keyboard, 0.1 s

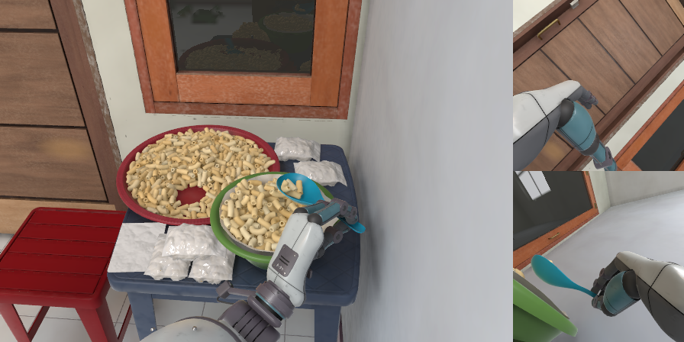R 137 530 547, 76 20 62, 10 -98 19, 0, tips 21 46 153, 33 66 154, 10 65 154. L -827 455 869, 90 2 43, 40 28 -87, 119, tips 21 13 152, 30 -130 154, 6 -130 154. Camera 1351, -1 61 79, 100 2 0

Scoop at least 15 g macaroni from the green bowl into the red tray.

-
